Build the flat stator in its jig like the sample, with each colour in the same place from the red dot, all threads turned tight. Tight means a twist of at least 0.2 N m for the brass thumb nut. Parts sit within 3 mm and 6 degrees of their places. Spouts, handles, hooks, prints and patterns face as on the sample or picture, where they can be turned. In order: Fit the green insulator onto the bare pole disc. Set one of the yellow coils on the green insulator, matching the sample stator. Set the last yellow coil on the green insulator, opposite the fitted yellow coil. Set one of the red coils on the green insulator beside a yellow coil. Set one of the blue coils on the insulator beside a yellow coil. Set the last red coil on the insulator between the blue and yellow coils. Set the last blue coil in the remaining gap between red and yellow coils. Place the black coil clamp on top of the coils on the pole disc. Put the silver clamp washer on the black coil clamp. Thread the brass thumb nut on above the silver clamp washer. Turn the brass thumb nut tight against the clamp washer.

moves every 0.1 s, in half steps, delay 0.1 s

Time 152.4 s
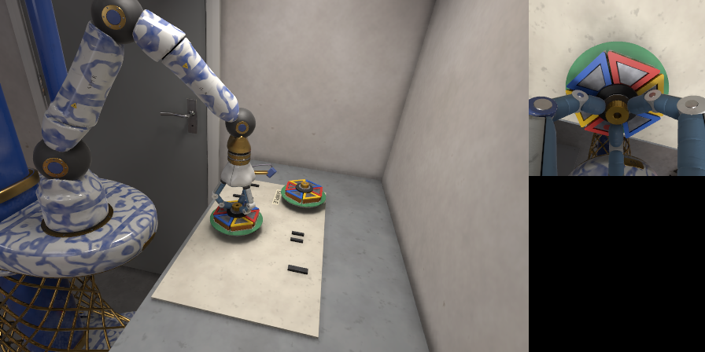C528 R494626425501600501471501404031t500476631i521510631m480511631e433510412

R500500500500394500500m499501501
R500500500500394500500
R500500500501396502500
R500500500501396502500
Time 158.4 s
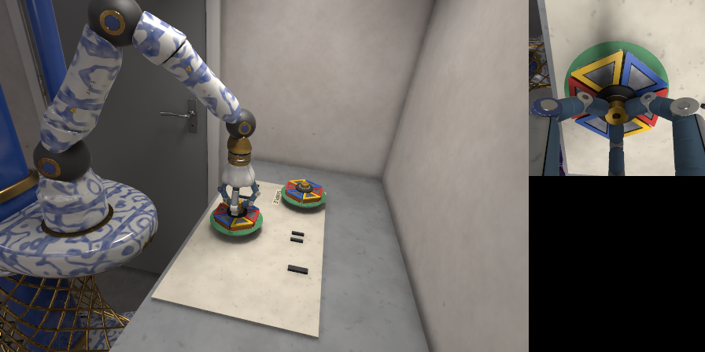C528 R494626425500600501576500435021t500481631i516509632m484509632e435511406

R500498500500604500500
R500496500500604500500
R500496500500604500500
R500498500499604498500
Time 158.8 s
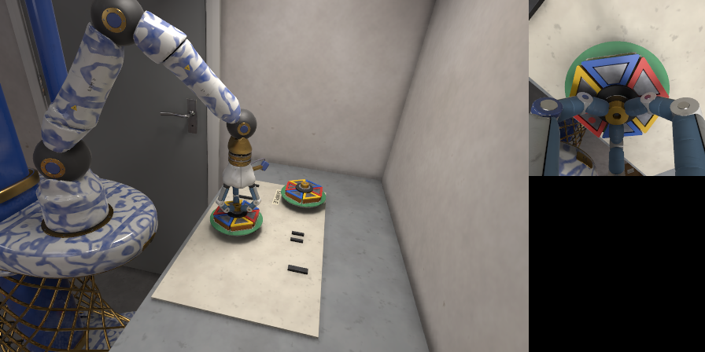C528 R494626425500600501509501400021t500481631i516509632m484509632e434511410

R500498500497604499500
R500496500498604501500e498498512
R500496500500604500500
R500498500500602500500
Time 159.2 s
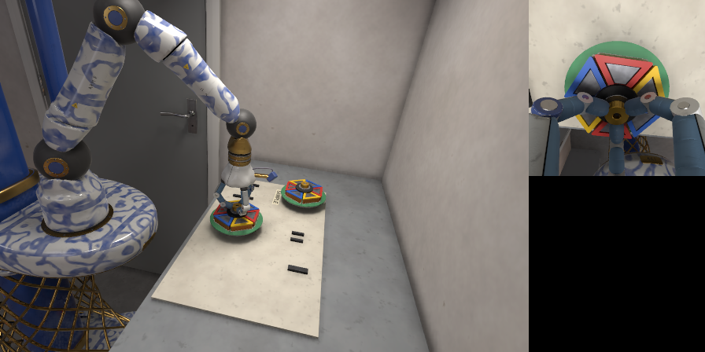C528 R494626425500600501436501423021t500482631i516509632m484509632e434511413

R500496500500584500500
R500496500500562500500
R500496500500534500500
R500496500500512500500
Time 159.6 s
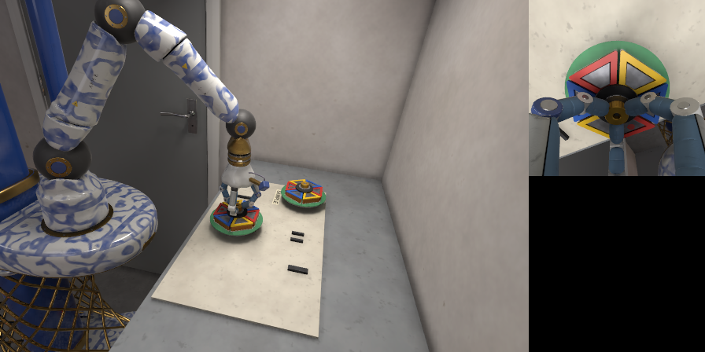C528 R494627425500600502405501469021t500481631i516509632m484509632e433511416

hold
Ri483487485
Rt500510493i487490489m514492489
R500498500500506500500t500504498i495496497m505497497
Rt500499500i501500500m500501500
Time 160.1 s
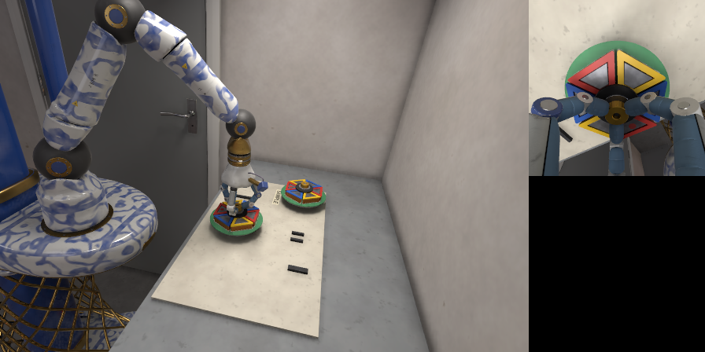C528 R494627425500600502404501472021t500481631i516509632m484509632e433511417

R500498500500484500500t500498500i501501500m499501500e497502510
R500498500500456500500t500498500i501501500m498501500
R500498500498426501500t500498500i502501500
R500500500500406500500t500496500i503502500m497502500
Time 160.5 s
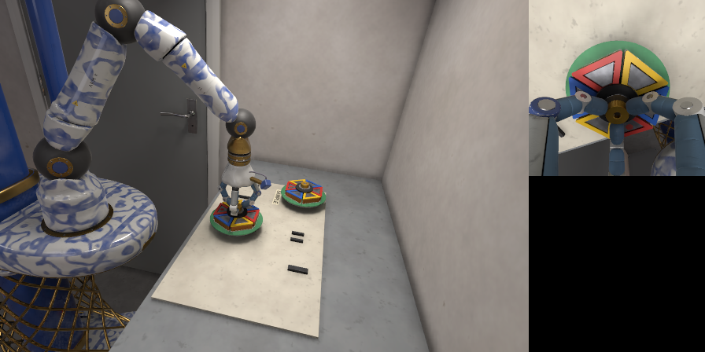C528 R494626425500600501416501445026t500479632i518511633m482510632e433511417

R500500500500398500500t500497500
R500500500500396500500i502501500m498501500
R500498500500394500500m498501500
R500500500500394500500t500499501i501500500
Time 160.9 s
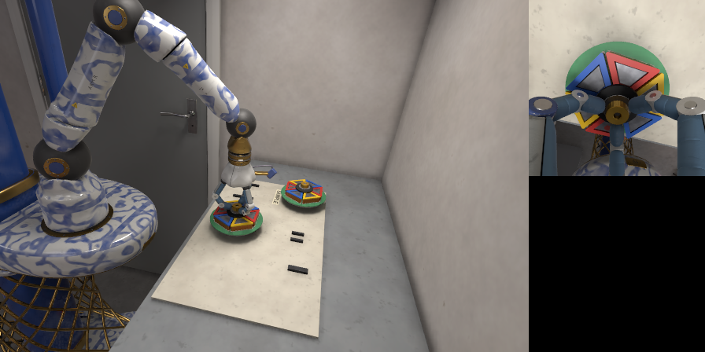C528 R494626425500600501469501405031t500476632i520512633m480512632e433511414

R500500500500396500500
R500500500500396500500
R500498500500396500500
R500498500501396502500
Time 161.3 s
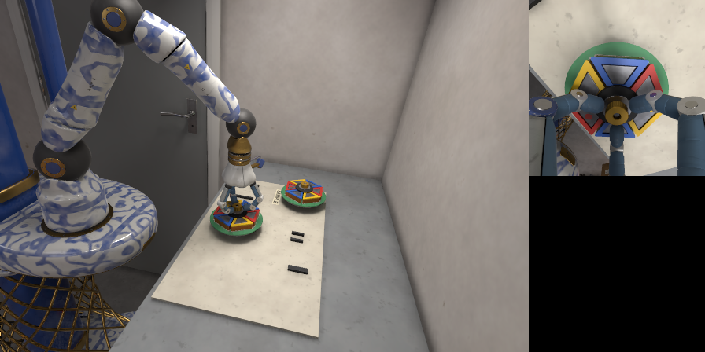C528 R494626425501600500545500411033t500475632i521512633m479512632e434511410

R500500500501396502500
R500500500500396500500
R499500498500396500500
R499500498500396500500
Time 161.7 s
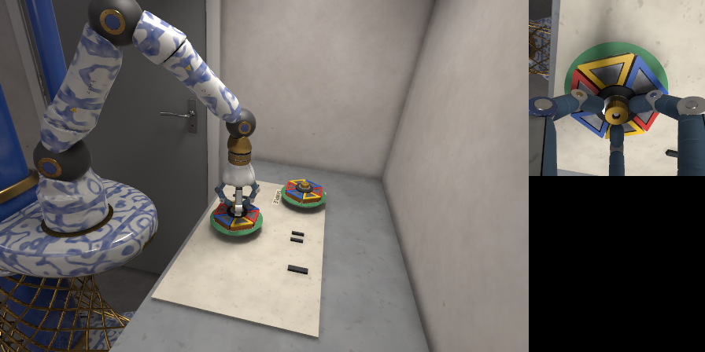C528 R494626425501600500598499478033t500475633i521512633m479512632e435511405

R500500500500396500500
R500498500500396500500
R500498500500394500500e508504471
R500500500500394500500
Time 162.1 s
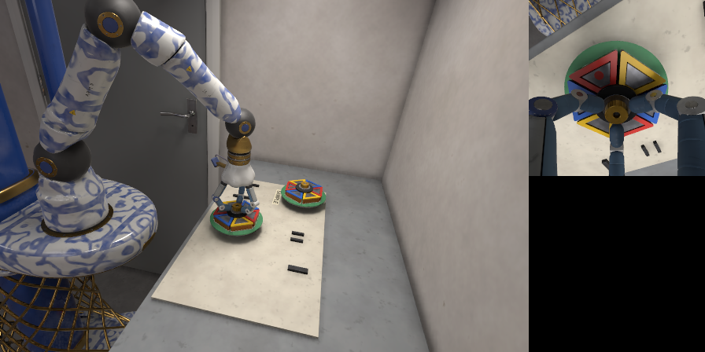C528 R494626425501600501590499545033t500475632i521512633m479512632e435511402

R500500500500396500500
R498500501501396502500
R498500501500396500500
R499500498500396500500
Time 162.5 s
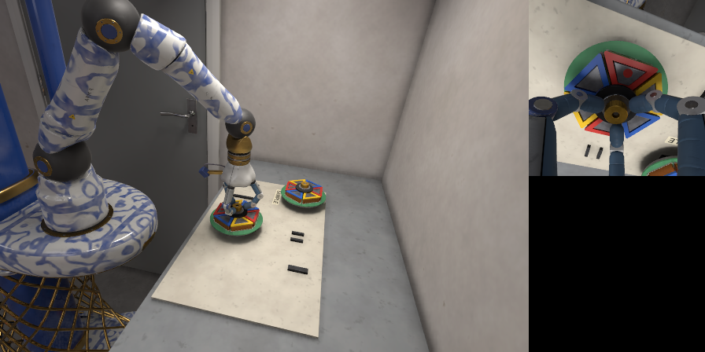C528 R494626425501600501532499595033t500475633i521512633m478512632e437512396

R500498500500396500500
R500498500500396500500
R500500500500396500500
R500500500500396500500
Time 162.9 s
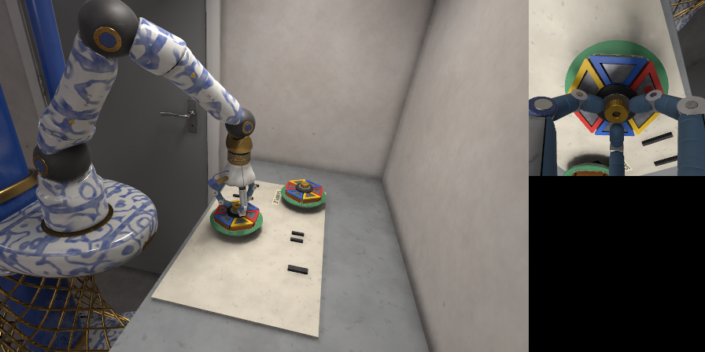C528 R494626425501600501456499590033t500475633i521512633m478512632e438514390

R500500500500396500500e512518461
R499500498500396500500
R499500498500396500500
R500500500500396500500
